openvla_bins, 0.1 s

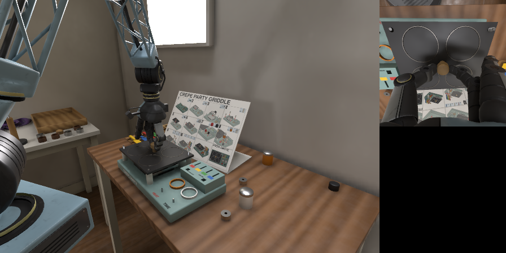R -139 66 870, 0 93 38, -57 -31 76, 22, tips 0 -23 175, 30 103 174, 0 22 177, -30 95 176. Base. Camera 484, -3 -94 -34

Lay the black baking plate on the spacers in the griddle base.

128 128 128 128 128 128 16 128 121 130 128 127 129 128 139 133 128 128 128 128 128 128
